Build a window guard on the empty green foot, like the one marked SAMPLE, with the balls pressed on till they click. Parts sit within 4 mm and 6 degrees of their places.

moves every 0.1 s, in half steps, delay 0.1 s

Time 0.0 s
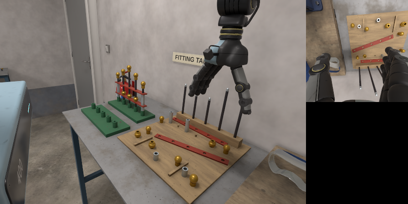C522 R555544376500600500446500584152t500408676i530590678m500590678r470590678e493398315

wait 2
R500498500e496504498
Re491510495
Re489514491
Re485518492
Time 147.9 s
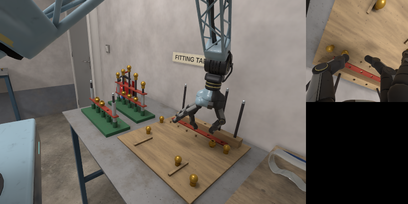C522 R561590408495600501406495533045t500464676i530624657m500533678r470624657e511446337

R553532504500472498500
R536530502500482498500
R516518500
hold
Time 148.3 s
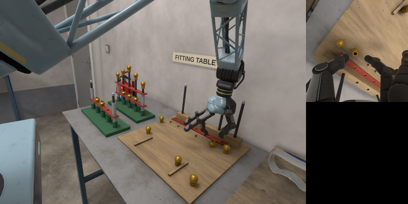C522 R573597409495600500401495513045t500464676i530624657m500533678r470624657e521457337

hold
R498500500
hold
hold
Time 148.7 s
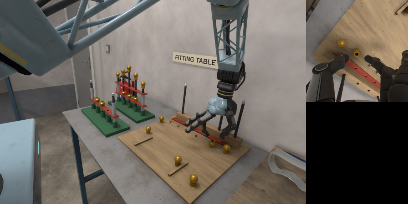C522 R573598409496600501401495513045t500464676i530624657m500533678r470624657e521457337

hold
R500512502500498500500
R500526502
R498542502
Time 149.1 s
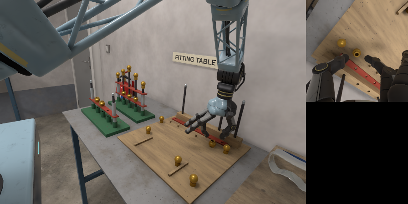C522 R573599409495600500401495512045t500464676i530624657m500533678r470624657e521457337

R500544502
R498540500
R500530500
R500516500
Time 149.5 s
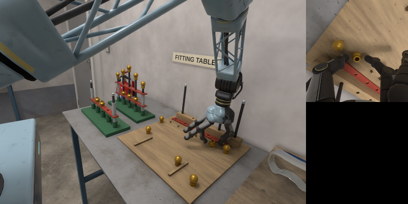C522 R573607409495600500401495512045t500464676i530624657m500533678r470624657e523462339

hold
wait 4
Rt500503500m500497500
Rt500505500m500495500
Rt500505500m500495500
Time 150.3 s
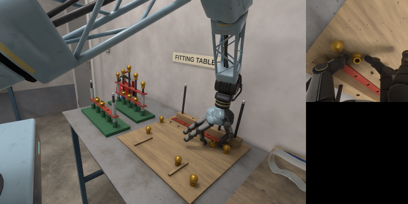C522 R573609409496600500401496512043t500466676i530624657m500532678r470624657e524464340

Rt500505500m500495500
Rt500505500m500495500
Rt500505500m500495500
Rt500505500m500495500
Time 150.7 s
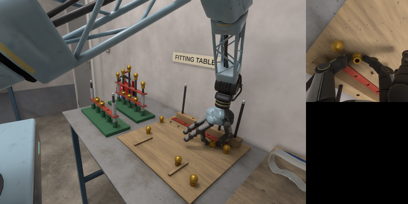C522 R573609409496600500401496512030t500472676i530624657m500525678r470624657e524463340

Rt500501499m500497499
Rt500505498i500496503m500491497r500496503
Rt500509496i500493506m500484494r500493506
Rt500511497i500492506m500483494r500492506
